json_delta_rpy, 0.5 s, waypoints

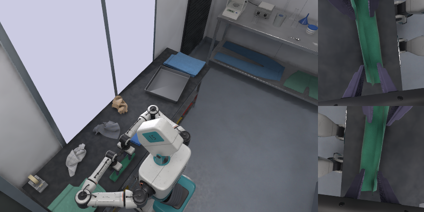R 371 -7 33, -2 0 -100, 100 4 -2, 36. L 364 139 33, -1 0 -100, -100 -4 1, 36. Base. Camera -202 532 1639, 33 -53 -78, -81 -58 6

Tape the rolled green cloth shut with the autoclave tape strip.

{"right": {"position": {"x": -41.0, "y": -1.7, "z": -0.8}, "rotation": {"roll": 0.1, "pitch": 0.1, "yaw": 0.0}}, "left": {"position": {"x": -41.9, "y": -2.3, "z": -1.0}}, "base": {"forward": -0.1, "left": 0.0, "turn_left": 0.0}}
